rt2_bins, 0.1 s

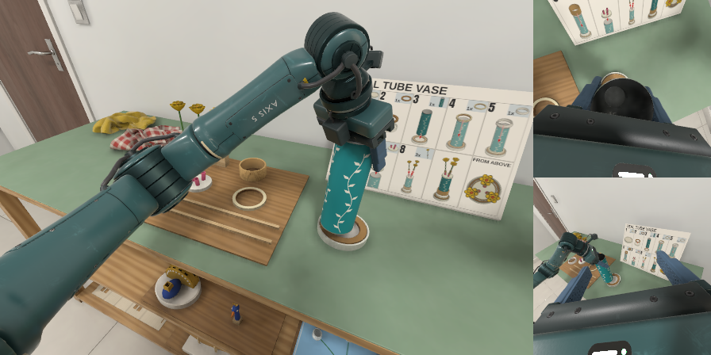R 341 -310 456, 83 48 -29, 51 -86 5, 110. L 533 -46 202, 38 -34 -86, -66 -75 0, 67. Base. Head 14 34. Camera 115 22 417, 80 20 -56, 25 -97 0

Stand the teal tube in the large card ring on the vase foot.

0 128 128 128 128 128 128 0 133 124 125 128 128 128 113 128 128 128 128 128
